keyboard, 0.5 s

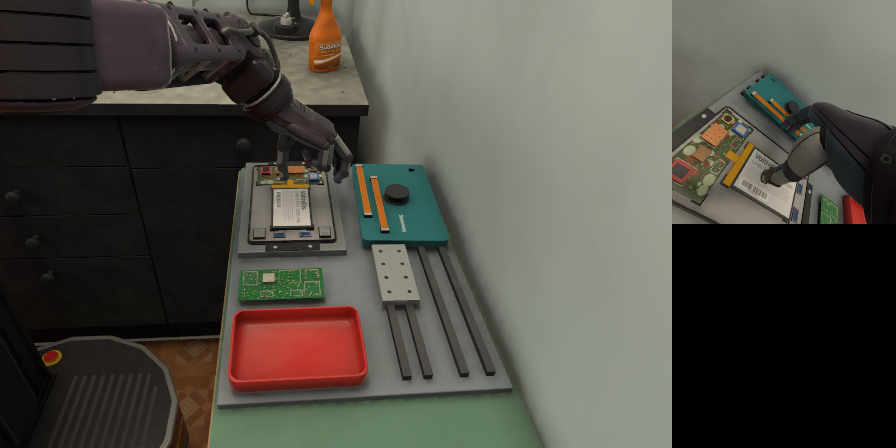R -18 369 588, 1 100 0, 100 -1 8, 62, tips 13 4 105, 20 78 106, 5 78 105, -8 34 55, -18 33 49. Base. Camera 1317, 3 61 79, 100 -5 0

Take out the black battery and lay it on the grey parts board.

> a18 r1 s17 z4 thumb 0 -8 0 index 0 2 -1 middle 0 3 1 ring 0 1 2 little 0 -1 2
